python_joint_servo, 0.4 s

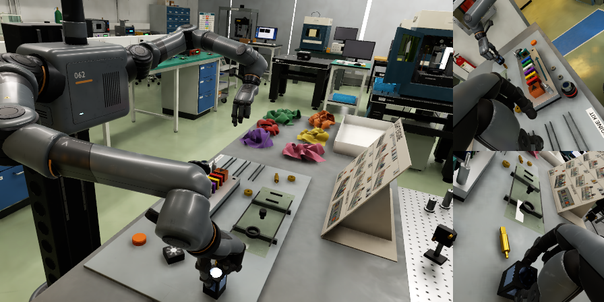R joints 66 52 -63 59 116 -64 -63, 686 -248 56, 1 1 -100, 30 95 1, 16, tips 14 23 123, 25 68 125, 6 44 69, -13 40 61. L joints 61 105 -59 114 138 -65 -64, 467 319 189, 0 0 -100, -17 99 0, 12, tips 17 -26 124, 25 -66 125, 6 -44 75, -13 -40 67. Torso joints 656. Base. Camera 888 -692 545, -38 83 -40, 89 44 7
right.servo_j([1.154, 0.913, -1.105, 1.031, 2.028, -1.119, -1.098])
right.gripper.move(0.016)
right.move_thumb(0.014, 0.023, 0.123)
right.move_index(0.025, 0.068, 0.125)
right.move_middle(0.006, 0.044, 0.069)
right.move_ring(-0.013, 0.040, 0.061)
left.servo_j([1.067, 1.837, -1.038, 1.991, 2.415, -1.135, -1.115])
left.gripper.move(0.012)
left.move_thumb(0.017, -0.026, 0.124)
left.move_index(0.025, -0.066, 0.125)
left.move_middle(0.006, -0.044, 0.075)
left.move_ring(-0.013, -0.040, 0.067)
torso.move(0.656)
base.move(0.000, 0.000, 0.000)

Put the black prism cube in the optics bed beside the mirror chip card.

right.servo_j([1.160, 0.946, -1.103, 1.085, 2.025, -1.115, -1.057])
right.gripper.move(0.001)
right.move_thumb(0.019, 0.046, 0.117)
right.move_index(0.024, 0.047, 0.118)
right.move_middle(0.006, 0.044, 0.065)
right.move_ring(-0.013, 0.041, 0.058)
left.servo_j([1.067, 1.840, -1.038, 1.993, 2.417, -1.134, -1.116])
left.move_index(0.026, -0.065, 0.125)
